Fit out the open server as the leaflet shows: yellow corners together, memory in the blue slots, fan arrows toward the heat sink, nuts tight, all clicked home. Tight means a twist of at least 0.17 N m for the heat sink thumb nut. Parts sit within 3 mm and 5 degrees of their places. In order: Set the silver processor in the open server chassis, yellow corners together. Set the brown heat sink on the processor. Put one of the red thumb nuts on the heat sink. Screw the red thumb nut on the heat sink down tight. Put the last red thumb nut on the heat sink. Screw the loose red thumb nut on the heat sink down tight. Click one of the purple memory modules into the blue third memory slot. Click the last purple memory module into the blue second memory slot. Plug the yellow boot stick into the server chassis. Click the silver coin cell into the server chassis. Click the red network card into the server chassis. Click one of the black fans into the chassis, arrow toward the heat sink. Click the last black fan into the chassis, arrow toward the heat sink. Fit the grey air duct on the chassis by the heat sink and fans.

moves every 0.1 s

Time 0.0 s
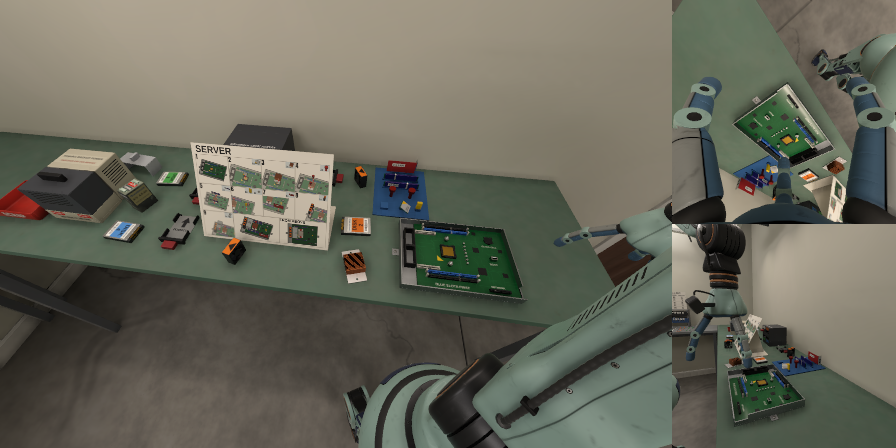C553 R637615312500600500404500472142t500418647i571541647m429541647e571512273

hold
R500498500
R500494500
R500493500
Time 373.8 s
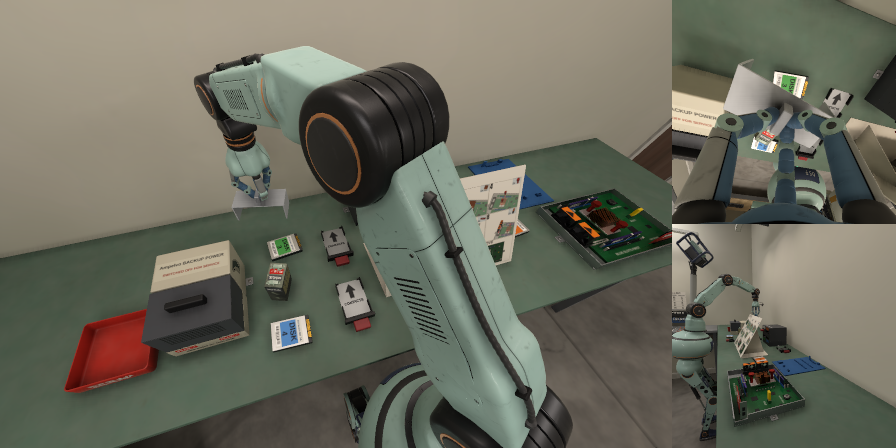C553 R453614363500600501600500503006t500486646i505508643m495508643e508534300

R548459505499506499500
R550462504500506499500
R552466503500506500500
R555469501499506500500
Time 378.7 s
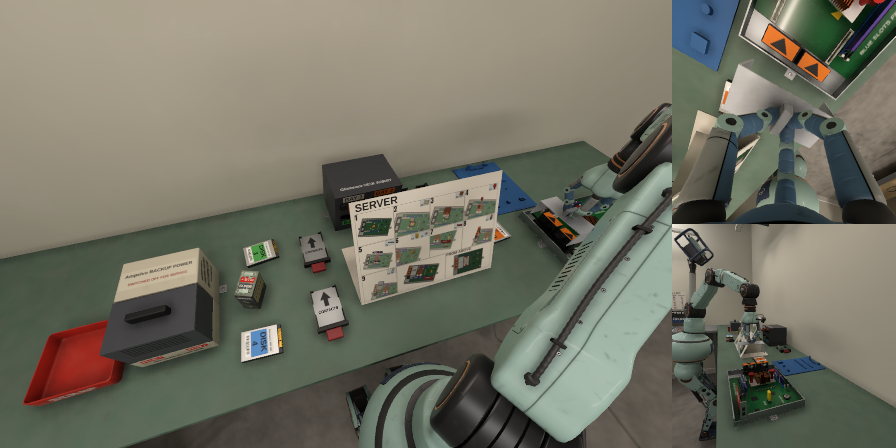C553 R663633364500600500531500405006t500486646i505508643m495508643e602547306

B501465499
B501465500
B501466500
B501469499
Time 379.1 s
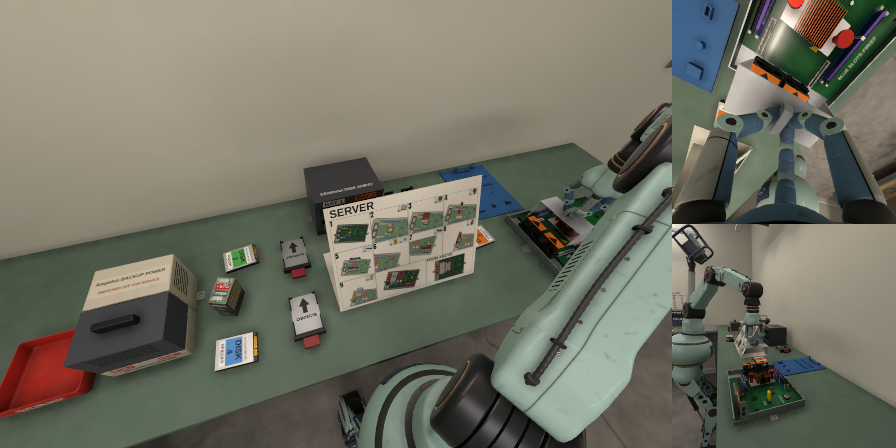C553 R663633364500600500531500405006t500486646i505508643m495508643e602547306

B501473499
B500478500
B500484500
B500489500
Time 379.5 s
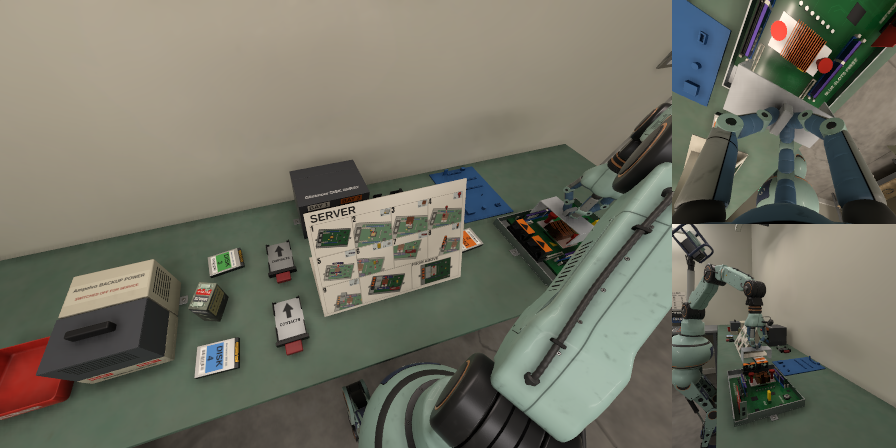C553 R663633364500600500531500405006t500486646i505508643m495508643e603547306

B501494500
hold
hold
hold
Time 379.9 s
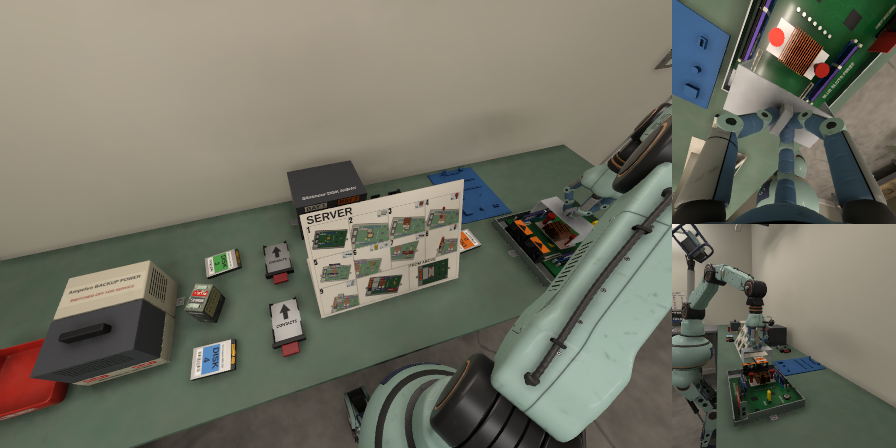C553 R663633364500600500531500405006t500486646i505508643m495508643e602547306

hold
hold
hold
hold
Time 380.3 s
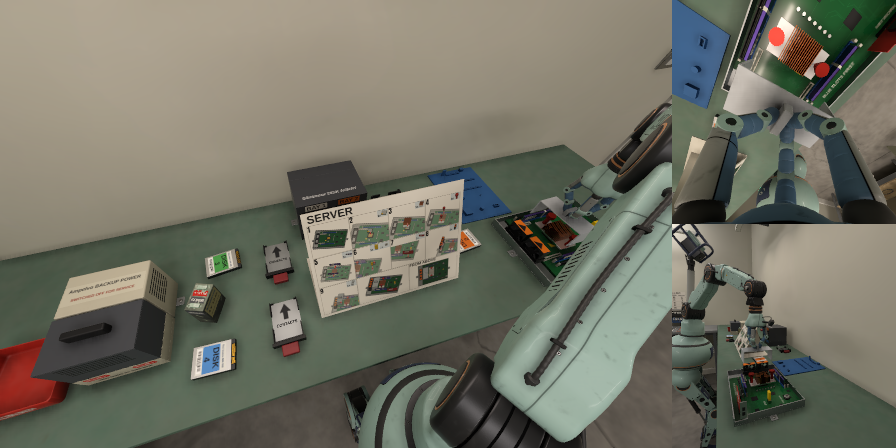C553 R663633364500600500531500405006t500486646i505508643m495508643e602547306

R500509500501501500500
R500518500
R501520500501501500500
R501517500502501500500
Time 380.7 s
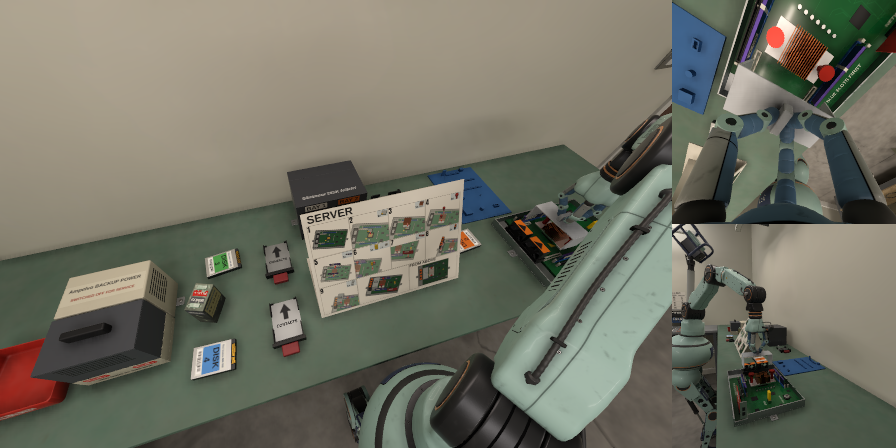C553 R663640364500600501530501405006t500486646i505508643m495508643e603549307

R500511499
hold
hold
hold
R500505503
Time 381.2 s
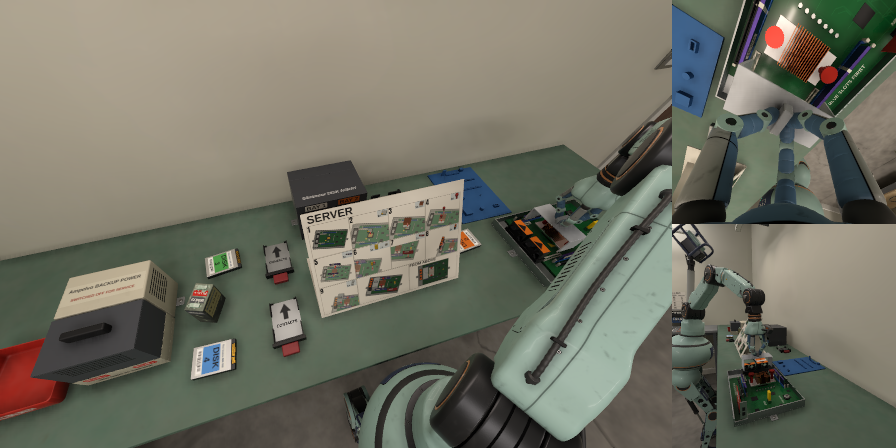C553 R663642363500600502530502404006t500486646i505508643m495508643e603549307

R499512505499501500500
R499517504
R499517502500500500500
R500516500
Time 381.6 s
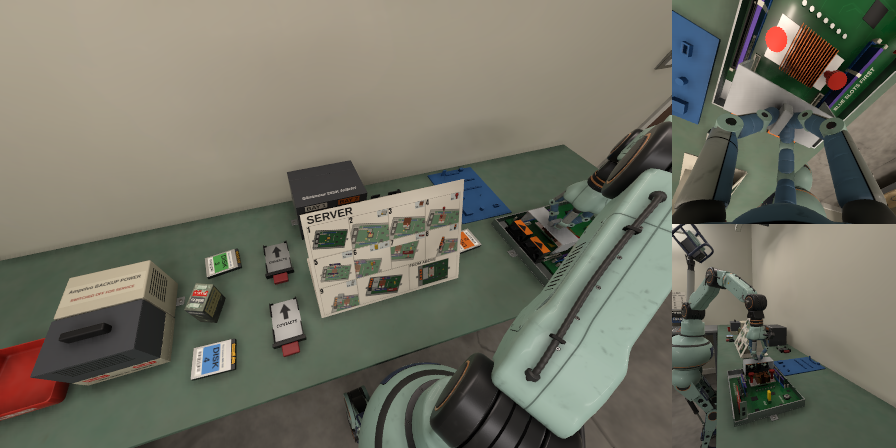C553 R663647365500600501529501404006t500486646i505508643m495508643e604553309

R500514500
R500509500
hold
hold
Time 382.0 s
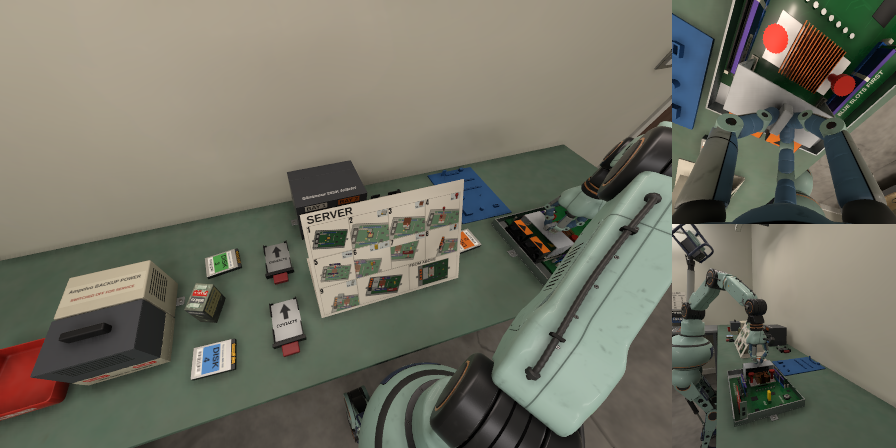C553 R663652365500600502529502404006t500486646i505508643m495508643e605554309

hold
R500500499
R500501499501500500500
R500502499
R500503499501500500500
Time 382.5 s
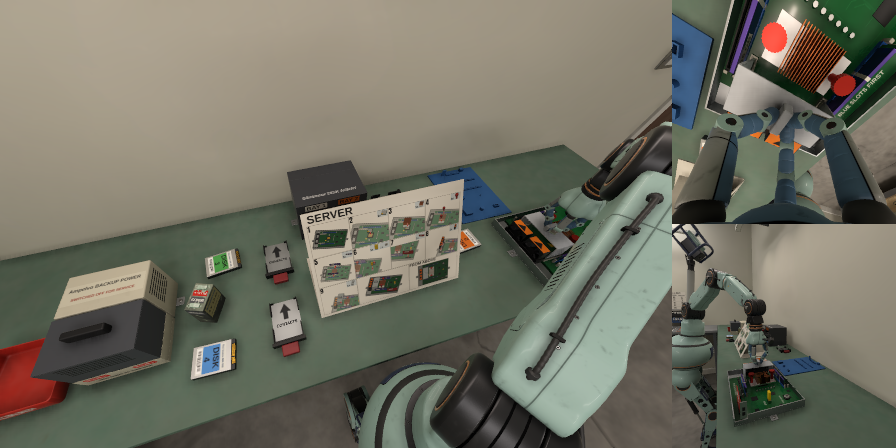C553 R663653365500600503529503404006t500486646i505508643m495508643e605554309

R500504500
R500503500
R500503500
R500503500
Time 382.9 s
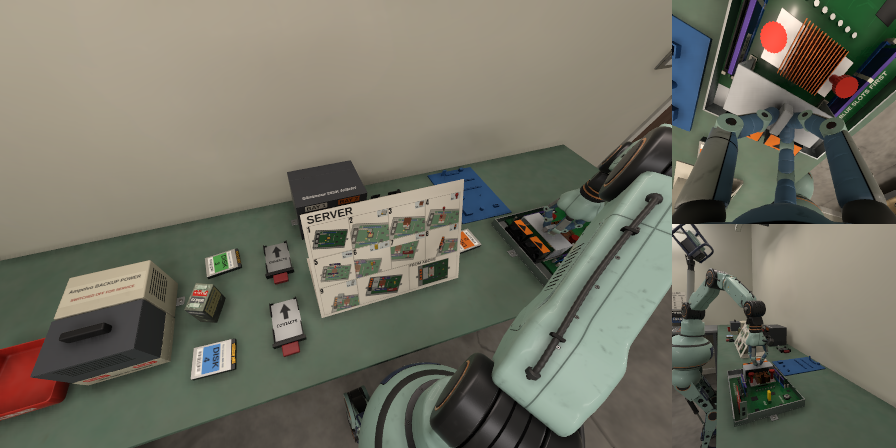C553 R663654365500600503529503404006t500486646i505508643m495508643e605554309

R500504500
R500503500
R500503500
R500503500
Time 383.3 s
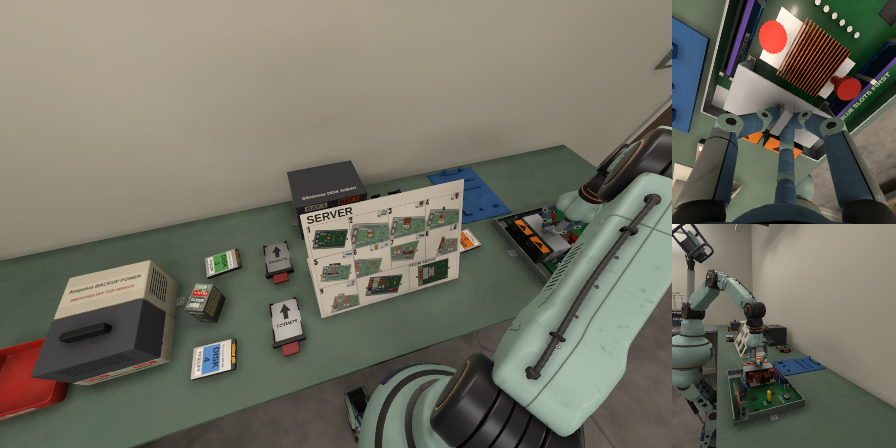C553 R663655365500600503529503404006t500486646i505508643m495508643e606555309

R500503500m525481476
hold
hold
R500500500
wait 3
R500501500t500518490i484487487m516488487
R500502500t500503498i497498498m503498498
R500503500t500498500i502501500m498501500
Rt500496500i504502500m496502500
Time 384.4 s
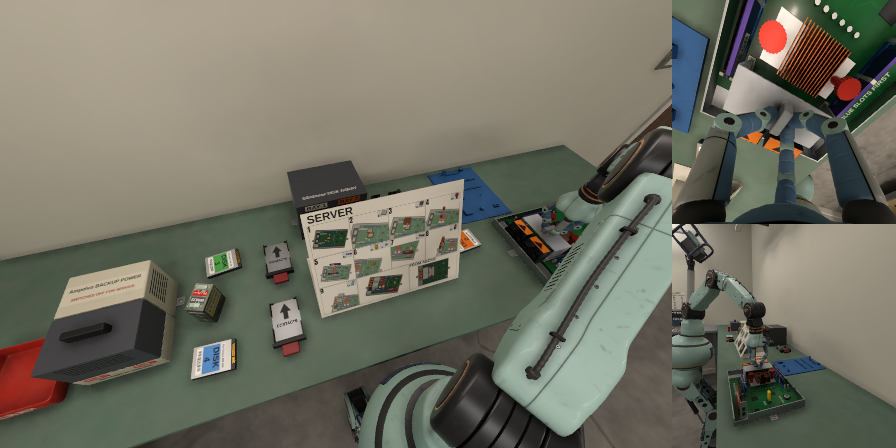C553 R663656365500600503529503404010t500484646i507509644m493509644e606555310

Rt500492500i509504501m491503501
Rt500484500i518507502m483506502
Rt500482501i518506503m484506503
Rt500484501i512503502m488504502
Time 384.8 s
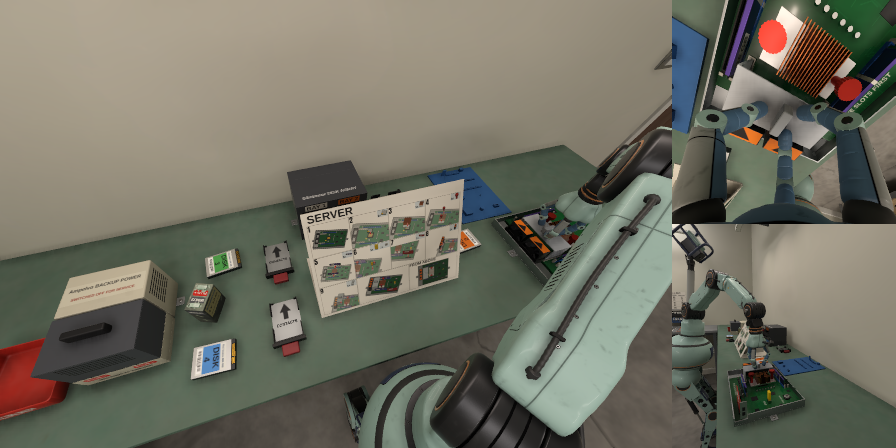C553 R663656365500600503529503404035t500471646i520514645m481513645e606555310

Rt500495501i508502502m490503502
Rt500503500i506501501m491503502
Rt500506500i506502502m491503502
Ri506502502
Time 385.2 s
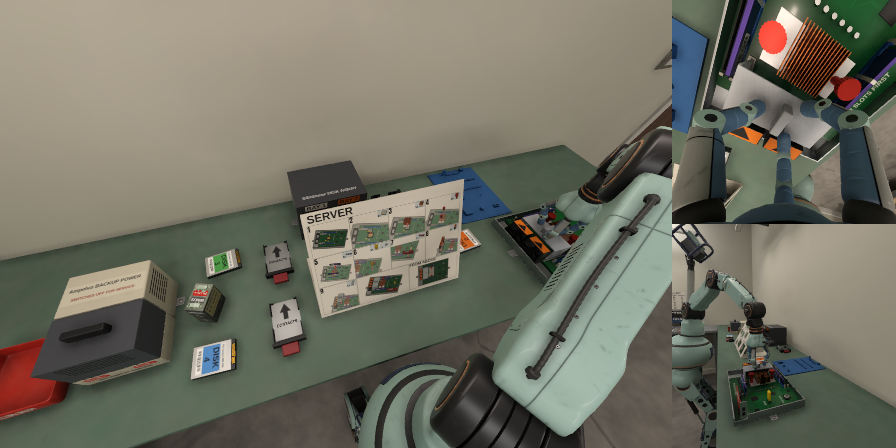C553 R663655365500600503529503404044t500469646i526515646m474515646e606555310

Rm493503502
hold
R500498500
R500488500m496502502
R500474500i499500500m500500501
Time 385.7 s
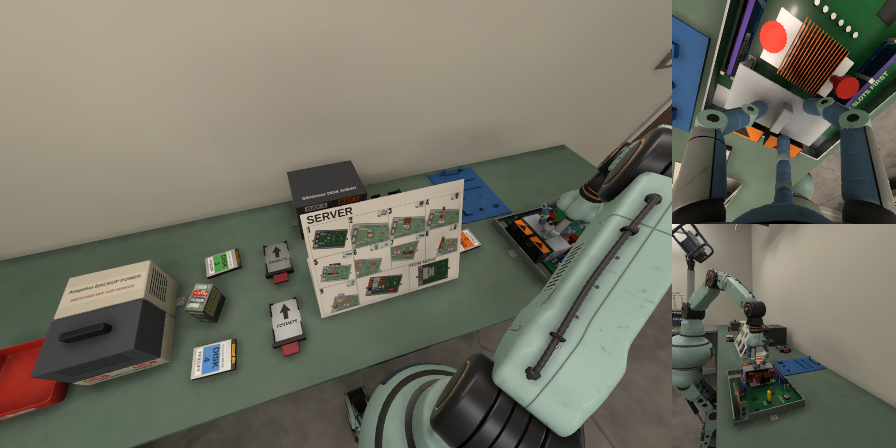C553 R663653365500600503529503404050t500470646i530516648m469517647e605554309

R500460500i497499499m504498499
R500452500m505498499
R500450500
R500455500
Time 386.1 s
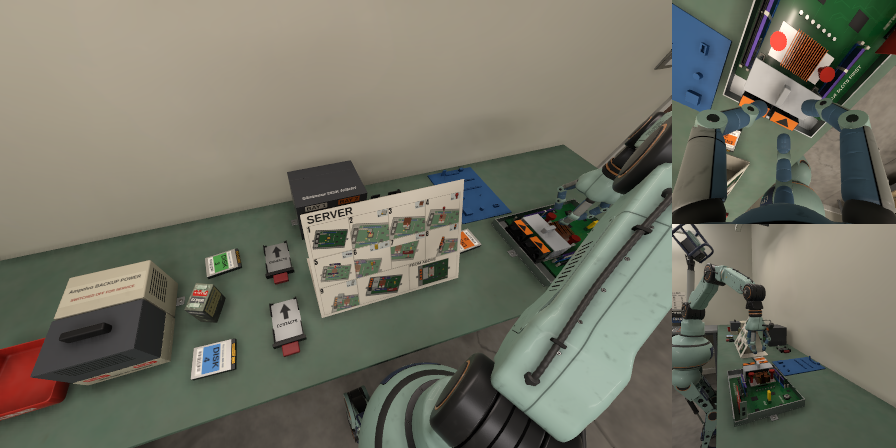C553 R663634365500600503529503404046t500470646i527515647m473516647e602547306

R500465500i499500500
R500478500
R500490500
hold
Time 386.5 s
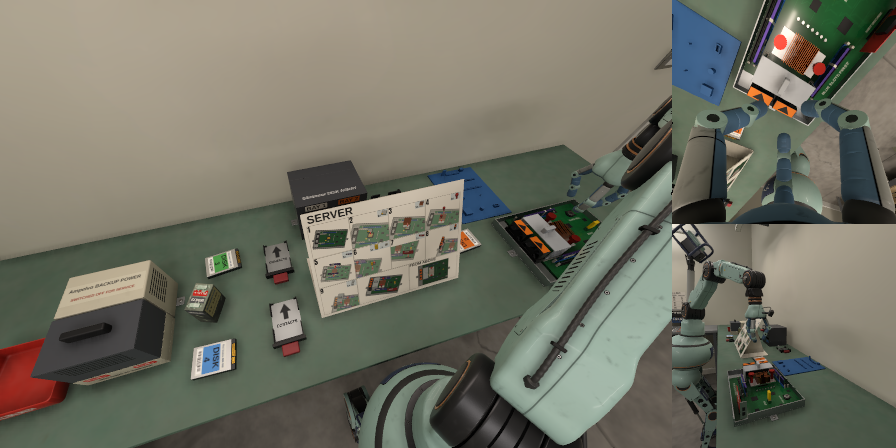C553 R663624365500600503529503404045t500470646i527515647m473515647e601544304

hold
hold
hold
hold
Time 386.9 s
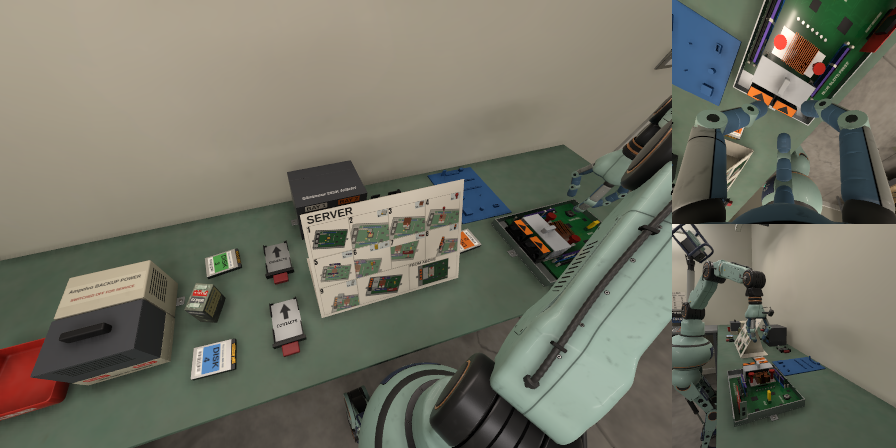C553 R663624365500600503529503404045t500470646i526515647m473515647e601544304

hold
hold
hold
hold
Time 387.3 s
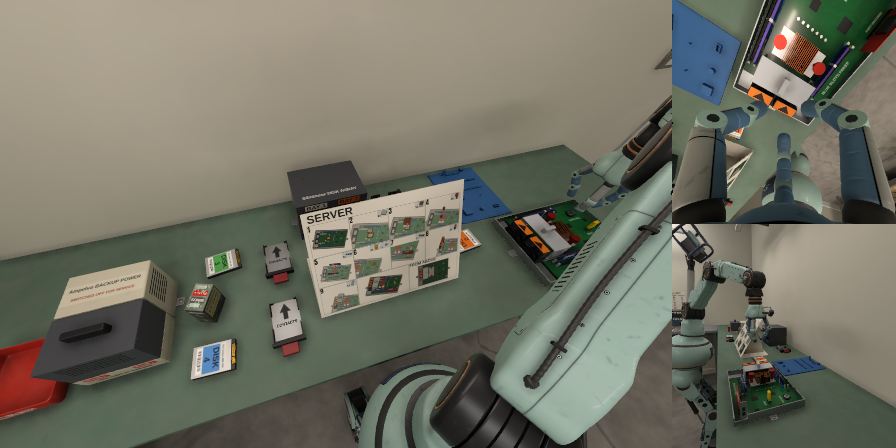C553 R663624365500600503529503404045t500470646i526515647m473515647e601544304

done
